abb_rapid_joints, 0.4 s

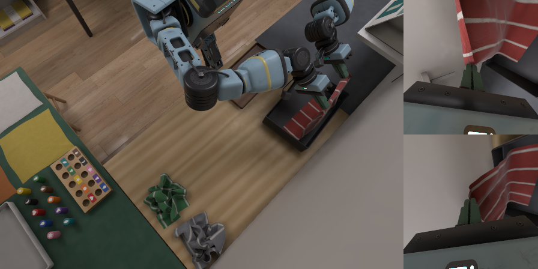R joints 128 25 -100 101 -130 64 1, 641 -47 271, 78 17 -60, -62 11 -77, 2. L joints 118 31 -92 108 40 -88 -13, 619 135 237, 78 16 -61, -63 10 -77, 2. Torso joints 425. Base. Camera 607 -602 1004, -23 23 -94, 70 71 0
T_ROB_R: MoveAbsJ [127.7,25.3,-99.6,100.6,-130.4,63.7,0.5], vmax, fine, tool0;
T_ROB_R: g_MoveTo 2.0;
T_ROB_L: MoveAbsJ [117.5,30.6,-92.4,107.8,39.6,-87.8,-12.6], vmax, fine, tool0;
T_ROB_L: g_MoveTo 1.7;
Set_torso [424.7];
Set_base [0.0,0.0,0.0];

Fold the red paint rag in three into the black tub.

T_ROB_R: MoveAbsJ [127.4,25.3,-99.7,100.5,-130.9,63.5,0.8], vmax, fine, tool0;
T_ROB_R: g_MoveTo 3.6;
T_ROB_L: MoveAbsJ [117.2,30.5,-92.5,107.5,39.3,-87.6,-12.6], vmax, fine, tool0;
T_ROB_L: g_MoveTo 0.0;
Set_base [0.0,-0.1,0.0];
